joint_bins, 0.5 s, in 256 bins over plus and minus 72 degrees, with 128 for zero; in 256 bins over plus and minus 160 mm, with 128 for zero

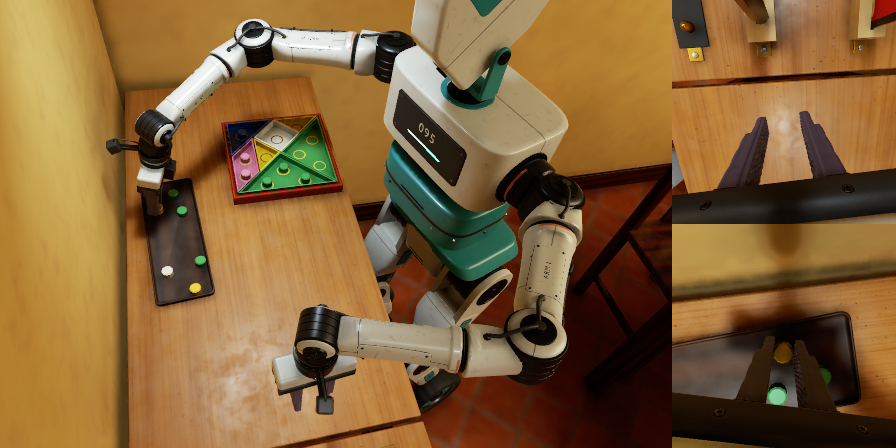R joints 86 44 -101 65 -95 71 -123, 604 -379 33, 14 -10 -99, -56 -83 0, 24. L joints 97 40 -100 81 -84 85 -64, 540 250 118, 0 0 -100, 97 -24 0, 40. Torso joints 370. Base. Camera 763 540 1096, -38 -49 -79, -84 53 8

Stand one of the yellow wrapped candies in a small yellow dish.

139 155 129 170 125 138 136 0 128 128 128 128 128 128 128 79 128 128 128 128
